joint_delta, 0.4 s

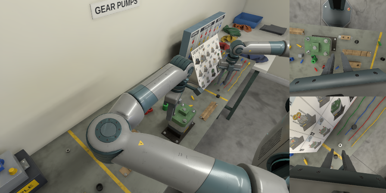R joints 92 86 -98 119 -93 85 -87, 431 -511 86, 0 1 -100, -87 -50 0, 34. L joints 95 27 -83 119 99 -95 -73, 482 67 202, 0 -1 -100, -24 97 -1, 27. Torso joints 716. Base. Camera 271 525 777, 45 -57 -69, -76 -65 4

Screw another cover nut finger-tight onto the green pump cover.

R463507480475470448473500 L515571467449495512829500 T496 B500500500
